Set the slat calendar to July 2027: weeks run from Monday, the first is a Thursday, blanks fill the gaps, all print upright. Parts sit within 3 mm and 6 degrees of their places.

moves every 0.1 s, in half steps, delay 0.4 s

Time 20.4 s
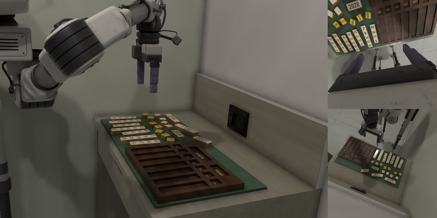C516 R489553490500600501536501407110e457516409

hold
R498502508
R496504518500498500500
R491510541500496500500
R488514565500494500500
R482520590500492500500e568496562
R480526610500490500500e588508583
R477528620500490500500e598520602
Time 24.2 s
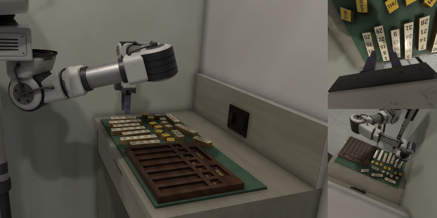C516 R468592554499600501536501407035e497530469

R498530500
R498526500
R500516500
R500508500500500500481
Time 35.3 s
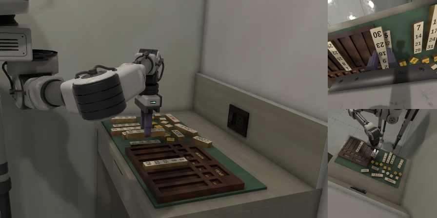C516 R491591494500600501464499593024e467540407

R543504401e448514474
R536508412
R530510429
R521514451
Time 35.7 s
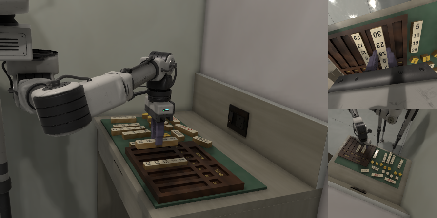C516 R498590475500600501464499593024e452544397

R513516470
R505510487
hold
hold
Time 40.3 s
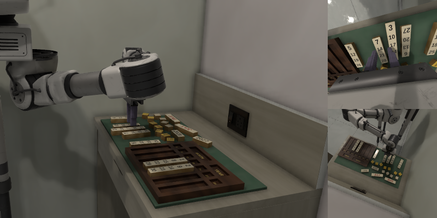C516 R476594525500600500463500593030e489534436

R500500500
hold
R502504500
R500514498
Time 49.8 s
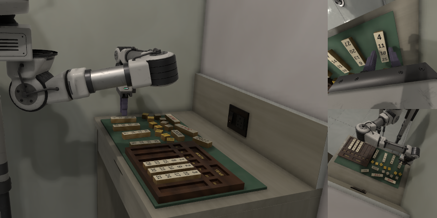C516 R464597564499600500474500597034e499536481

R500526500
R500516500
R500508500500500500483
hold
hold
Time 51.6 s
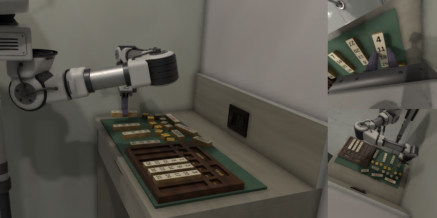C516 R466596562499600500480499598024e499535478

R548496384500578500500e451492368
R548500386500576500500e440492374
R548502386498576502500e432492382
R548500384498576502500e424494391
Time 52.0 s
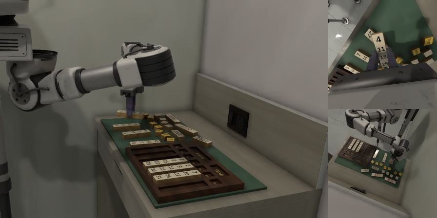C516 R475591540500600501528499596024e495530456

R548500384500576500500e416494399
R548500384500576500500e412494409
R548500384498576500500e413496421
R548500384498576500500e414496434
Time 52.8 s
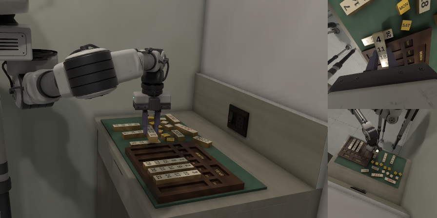C516 R493590495500600501597499523024e465528409

R548500386500576500500e449494480
R548502386498576500500e458496485
R548504388498574500500e473496492
R543508399500566500500e481500494
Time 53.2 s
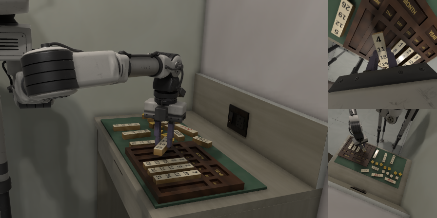C516 R503590470500600501595500468024e448527398

R535510418500554500500e489502495
R525514444498538500500e497504497
R516516465498524500500e500506498
R507510485e502502500
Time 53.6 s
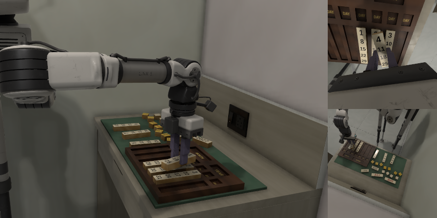C516 R514591443500600501559501419024e439527395

hold
R500500500500500500500
R500500500
hold
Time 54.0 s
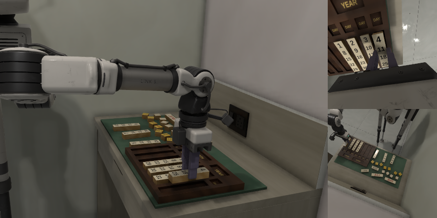C516 R519594432500600501536500407024e438528394

R500504502
R498508502
R498512500
R500512500
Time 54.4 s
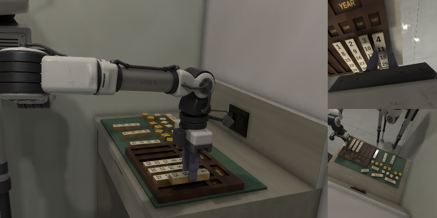C516 R519594432500600501536500407024e438528394

R500512500500500498500
R500512500
R498512500
R500512502
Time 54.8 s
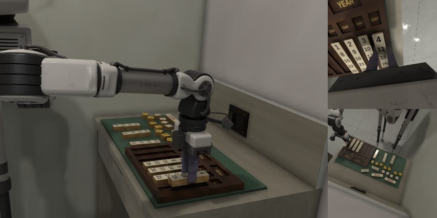C516 R519596432500600501536500407024e438528394

R502512500
R502510500
R502506500
R500502500
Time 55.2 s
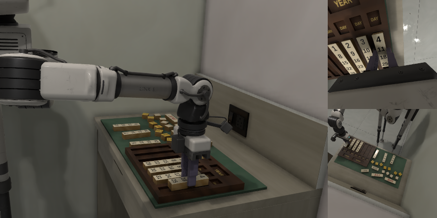C516 R519599432501600501536500407024e438530393

R500502500
hold
R500502500500500500510
R500502500500500500506
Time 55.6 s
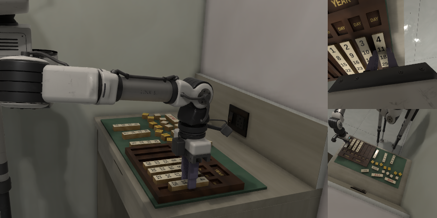C516 R519600432501600501536500407024e438531393

hold
hold
hold
hold
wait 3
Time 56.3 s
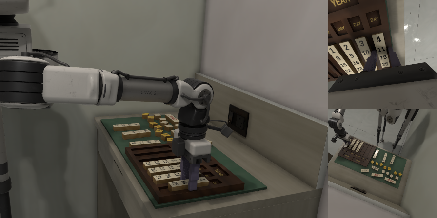C516 R519601432501600501536500407034e438531393

hold
hold
R500490500
R500478502
R496472509
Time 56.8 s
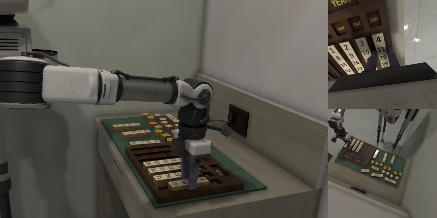C516 R519600432501600501536500407030e438531393

R489476520e497480505
R480480543e498474508
R471482565500502500500
R460486589
R452492604e522514503
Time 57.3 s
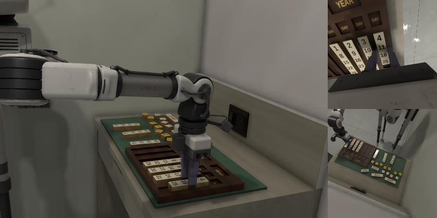C516 R519597433501600501536500407030e438530394

R449496610
R449498611502502500500
R449498611e547482527
R449500611500502502500e562504526
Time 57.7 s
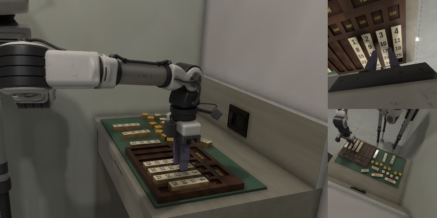C516 R514593443501600501535500406030e439525395

R449504611500502502500e573514533
R449508610502502500500e574508543
R455510599502502500500e567490550
R461512584e561488550
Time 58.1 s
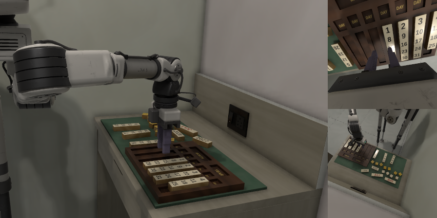C516 R502592469501600501534500406030e447525398

R472518559e545494539
R484520535
R492514517
hold
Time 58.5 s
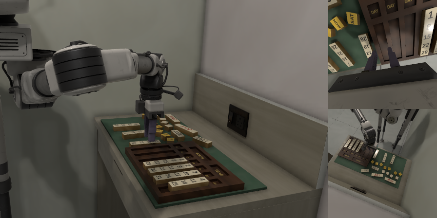C516 R492594492500600500533500406030e462526407

hold
hold
R502512500
R502524500
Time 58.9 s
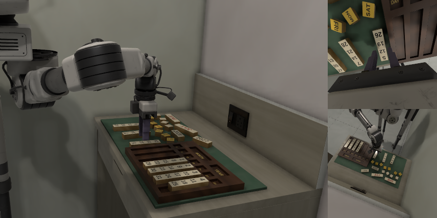C516 R488597501500600501533501405030e469525413

R500528500
R500524500
R500516500
R500508500500500500487
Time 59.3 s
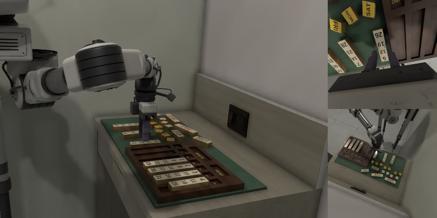C516 R488599501500600501533501405030e469526413

hold
hold
hold
R500498500
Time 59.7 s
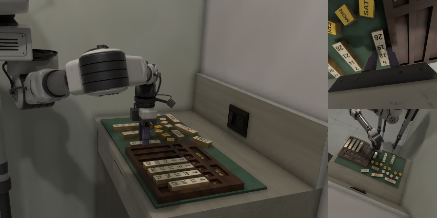C516 R488603501500600501533501406030e470528414

R500486500
R500470498500500500491
R500462498500492500500
R500460498500480500500
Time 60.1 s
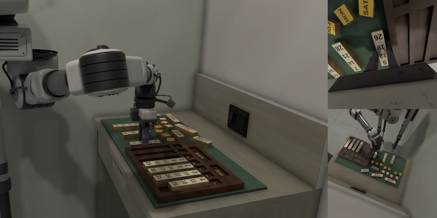C516 R488603501500600501533501405024e471528414

R503464495500460500500e491494494
R504470493500440500500e493504492
R505478489500422500500e496520489
R505484487500408500500e499534487
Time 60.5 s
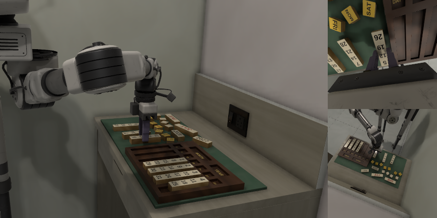C516 R488597501500600501536501407024e469527413

R505490485500402500500e501538488
R505496485500402500500e502540490
R505500487500402500500e502540490
R505502487500400500500e501534494
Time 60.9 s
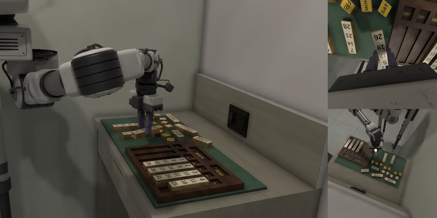C516 R488591499499600501575501434024e468528411

R505500485500400500500
R505498485500400500500
R505500487500400500500e499532494
R507500487500400498500e498526498
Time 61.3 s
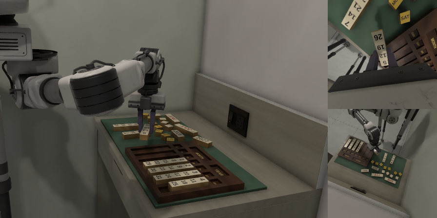C516 R490590496499600501600501499024e468537408

R507500485500402498500e488498491
R505500485500402498500e487494493
R505502487500400500500e492508492
R505506487500402500500e490506492
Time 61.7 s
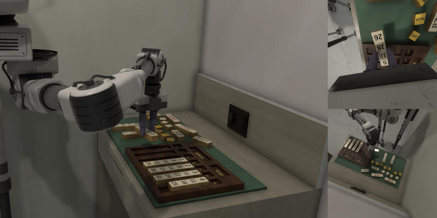C516 R491590493499600501581501559024e468544407

R505510487500414500500e486490491
R504510491500428498500e490502492
R503514495500448498500e495512495
R501516496500468500500e498516498
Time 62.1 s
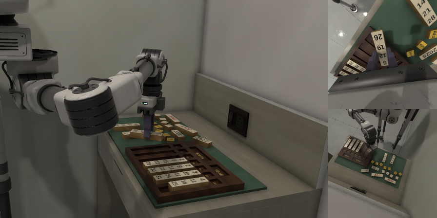C516 R492590490499600501522499597024e466546405

R501510496500486500500
R500502498500496500500
hold
hold
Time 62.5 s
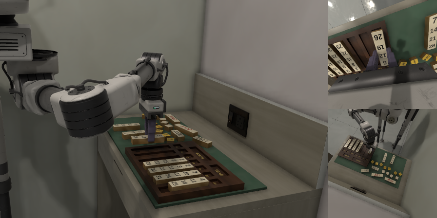C516 R493593488500600501468499595024e464546403

hold
R500504500
R500510502
R500512502
R500512502500498502500
R500512500
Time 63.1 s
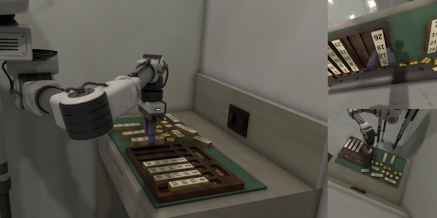C516 R493594488500600501464499593024e464547403

R500512500500500500500
R500512500
R500512500
R500512500
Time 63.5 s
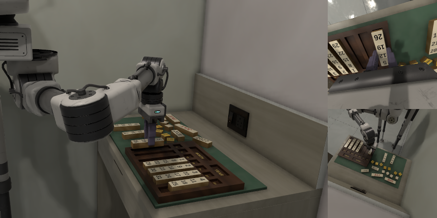C516 R493596488499600501464499593024e464549403

R498510500
R498506500
hold
hold
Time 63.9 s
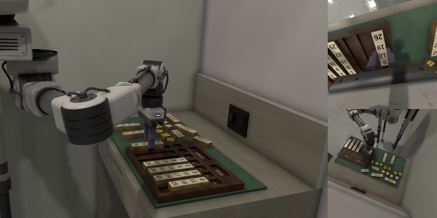C516 R493599488499600501464499593024e464550403

R500502500500500500510
R500502500500500500506
hold
hold
R500496500
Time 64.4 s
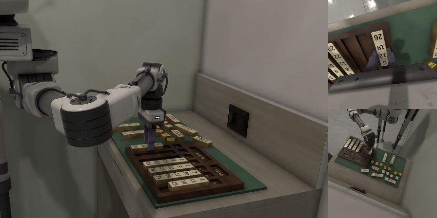C516 R492600488500600501464499593024e464551403

R500484500
R499474504
R495474513
R488478528e522480519
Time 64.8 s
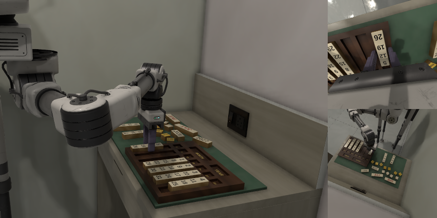C516 R492600488500600501464499593030e464551403

R479482549e537472535
R470484571500500500504
R461488592500502500500
R457492603e577474587
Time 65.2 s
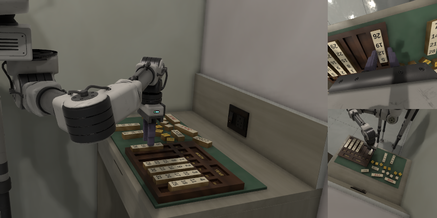C516 R492596489500600501464499593030e465549404

R456498607e574470599
R456500607e569474605
R453504608502502500500e562482616
R455508603e552488614
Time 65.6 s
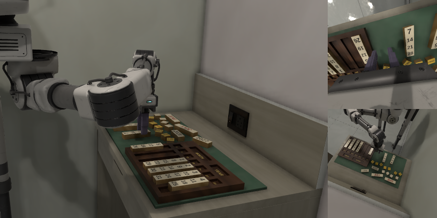C516 R486593503500600500464500593030e476544414

R462510590e539490603
R470514569e525492581
R481518547e516504557
R490518526e510508531
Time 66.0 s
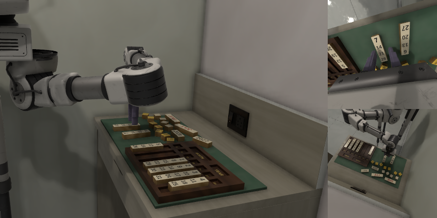C516 R475593528499600500465500594034e490538437

R495510511
hold
R500500500
hold
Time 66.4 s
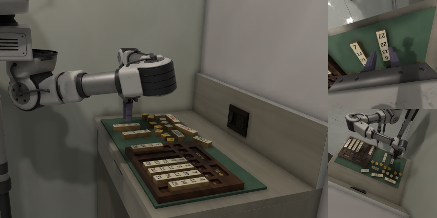C516 R470596541499600500465500594034e497537455

R500504500
R500516498
R500524498
R500526500
R500522500
